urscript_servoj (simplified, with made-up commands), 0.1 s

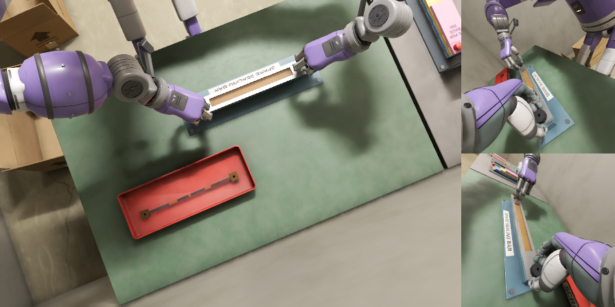R joints 142 36 -122 126 62 -38 54, 441 -14 66, 0 -1 -100, 64 77 -1, 33, tips 15 22 125, 23 71 126, 6 71 125, -10 41 65. L joints 133 73 -112 95 130 -72 -82, 443 306 67, -1 0 -100, 7 100 0, 33, tips 14 -23 124, 24 -71 125, 7 -71 125, -10 -41 65. Torso joints 382. Base. Camera 649 -2 933, -8 4 -100, 38 92 1
right: servoj([2.4847, 0.6354, -2.1313, 2.1956, 1.0891, -0.6613, 0.9366])
right: rq_move(167)
right: set_thumb([0.015, 0.022, 0.125])
right: set_index([0.023, 0.071, 0.126])
right: set_middle([0.006, 0.071, 0.125])
right: set_ring([-0.010, 0.041, 0.065])
left: servoj([2.3187, 1.2753, -1.9533, 1.6583, 2.2693, -1.2615, -1.4306])
left: rq_move(167)
left: set_thumb([0.014, -0.023, 0.124])
left: set_index([0.024, -0.071, 0.125])
left: set_middle([0.007, -0.071, 0.125])
left: set_ring([-0.010, -0.041, 0.065])
set_torso([0.382])
set_base([0.000, 0.000, 0.0000])

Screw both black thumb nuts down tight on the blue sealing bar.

right: servoj([2.5289, 0.6273, -2.2068, 2.0959, 1.4944, -0.4577, 0.3149])
right: rq_move(195)
right: set_thumb([0.015, 0.028, 0.125])
right: set_index([0.023, 0.065, 0.126])
right: set_middle([0.007, 0.066, 0.125])
right: set_ring([-0.010, 0.041, 0.066])
left: servoj([2.3482, 1.3750, -1.9661, 1.7819, 2.1732, -1.0905, -1.1331])
left: rq_move(199)
left: set_thumb([0.015, -0.028, 0.124])
left: set_index([0.024, -0.061, 0.125])
left: set_middle([0.007, -0.061, 0.125])
left: set_ring([-0.010, -0.041, 0.066])
